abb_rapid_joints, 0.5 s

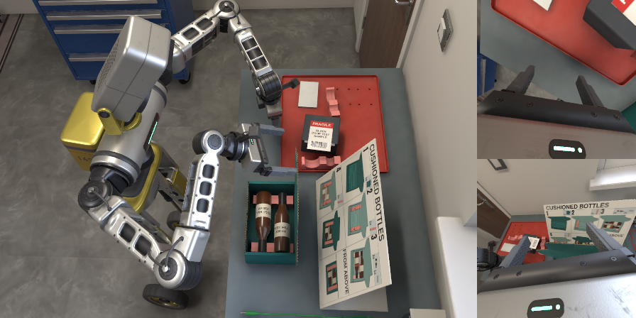R joints 98 32 -67 119 -123 81 61, 480 -20 412, 78 37 -50, 42 -91 0, 110. L joints 88 63 -98 117 -102 94 78, 380 312 117, -2 25 -97, 40 -88 -23, 82. Torso joints 444. Base. Camera 587 -654 1438, -18 49 -85, 97 23 -7
T_ROB_R: MoveAbsJ [98.1,32.2,-67.1,119.2,-123.4,81.4,61.1], vmax, fine, tool0;
T_ROB_R: g_MoveTo 110.0;
T_ROB_L: MoveAbsJ [88.2,63.3,-97.7,116.8,-102.2,94.4,78.2], vmax, fine, tool0;
T_ROB_L: g_MoveTo 82.1;
Set_torso [444.3];
Set_base [0.0,0.0,0.0];

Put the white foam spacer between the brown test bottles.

T_ROB_L: MoveAbsJ [86.1,63.8,-97.1,107.6,-106.0,93.0,90.8], vmax, fine, tool0;
